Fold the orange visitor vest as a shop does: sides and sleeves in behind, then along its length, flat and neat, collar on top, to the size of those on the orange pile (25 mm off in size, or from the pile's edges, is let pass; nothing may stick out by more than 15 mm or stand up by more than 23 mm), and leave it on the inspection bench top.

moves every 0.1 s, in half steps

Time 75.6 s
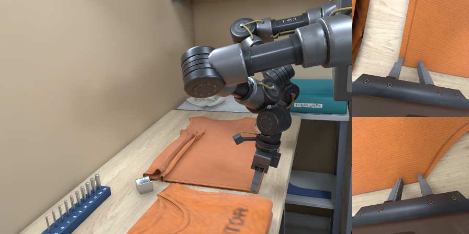C518 R575642563477597509537500593039e559542598 L545642488477597509537500593038e509546462

hold
R501504498500500500491 L502502501498500499492
R501504498500500500490 L502502501498500499490
R499504497500500500490 L503504504
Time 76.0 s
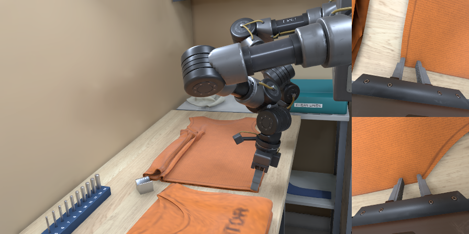C518 R575642563477597509537500593030e559542598 L545642488477597509537500593029e509546463

R497504496498500499490 L503504504500500500490
R498504495501500498490 L502502505501500498490
R498504495501500498490 L503502504500500500496
R498502495 L503504504
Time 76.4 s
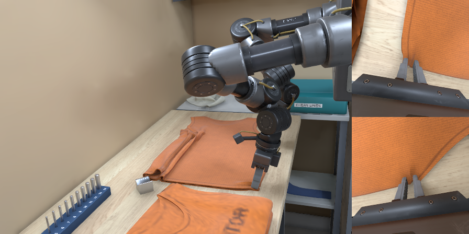C518 R574642562478597510537499593016e559542597 L545642489477597509537500593015e509546464

R498504495498500499494 L503504504500500500494
R497504496 L502502505
R497504496500500500497 L502502505500500500497
R497504494 L502504505
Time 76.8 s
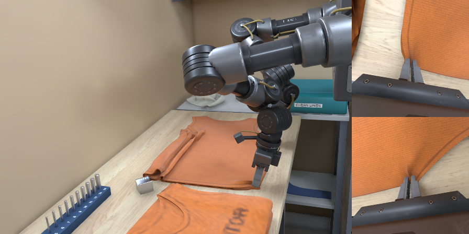C518 R574642561478597509537500593006e559542597 L546642490477597509537500593006e509546466

L502504505
R498504495
hold
R499504497498500499490 L500502500501500498496
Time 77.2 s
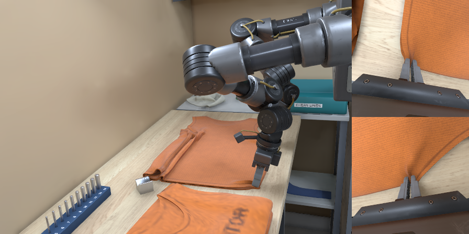C518 R574642561477597510537500593004e559542596 L546642490477597509537500593004e509546467

hold
hold
hold
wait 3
R503500499 L503500499498500499500
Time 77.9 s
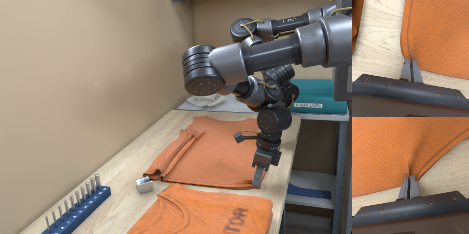C518 R574642560478597509537500593004e559542596 L546642490477597510537499593004e509546466

R505496498499500497500 L505496498497500496500
R509494496498500495500 L508494498497500494500
R512492495498500492500 L512492495498500492500
R515494492496500491500 L517494493498500492500
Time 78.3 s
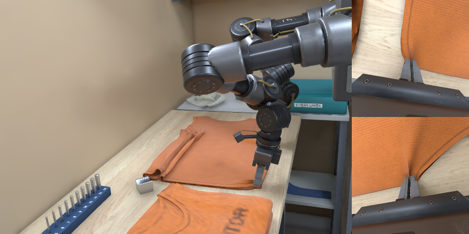C518 R575641560480598508537500593004e559541597 L547641490481598508537500593004e509545465

R520496493494500490500 L520496493496500491500
R525500491495500488500 L523498492495500488500
R528500490495498488500 L525498491495500488500
R529500488495498488500 L529500488495500488500
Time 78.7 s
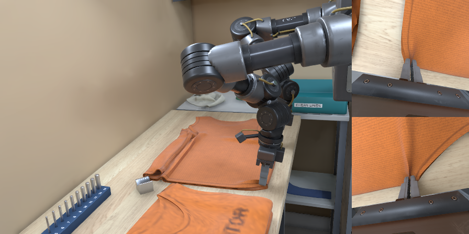C518 R579641558488599505537500593004e560541599 L551640488488599505537500593004e509545463

R530500487495500488500 L530500487495500488500
R531500489495500488500 L529500488495500488500
R528500490495500488500 L528500490495500488500
R525500491497500489500 L525502491496500491500
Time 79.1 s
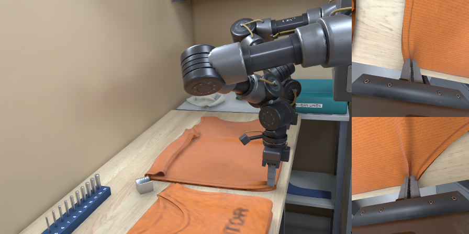C518 R585640556495600502537500593004e560543601 L557640486495600502537500593004e509546463

R521500491498500492500 L521500491498500492500
R518500492498500495500 L517500493498500495500
R513500493497500496500 L512500495497500496500
R509502496 L508500498
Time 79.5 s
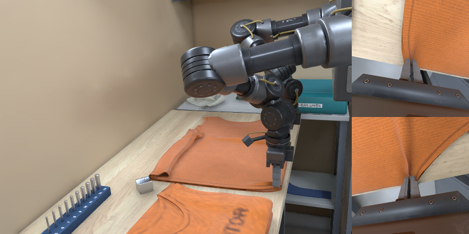C518 R588640554499600500537500593004e560544601 L560640484499600500536500593004e509547463

L503500499
hold
hold
hold
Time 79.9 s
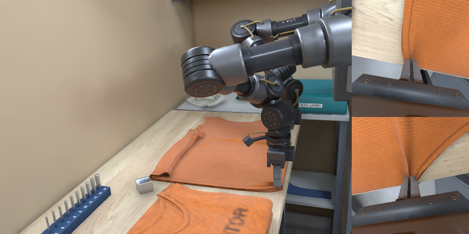C518 R589641554499600500537500593004e560544601 L561640484500600500537500593004e509547463

R499496502498500495500e502486508 L500496500498500495500
R499492502498500492500e503484520 L497492501498500492500
R496490503495500488500 L495490502495500488500
R495490502496500486500 L496490503495500488500
